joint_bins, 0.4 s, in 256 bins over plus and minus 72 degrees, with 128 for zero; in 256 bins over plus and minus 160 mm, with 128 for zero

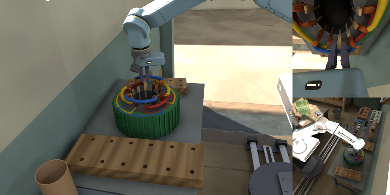R joints -19 53 -13 66 -9 73 60, 694 137 152, 0 -1 -100, 96 26 0, 10. Torso joints 536. Base. Camera 471 864 561, 24 -80 -55, -97 -24 -8

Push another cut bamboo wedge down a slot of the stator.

128 131 128 130 131 122 130 0 128 128 128 128
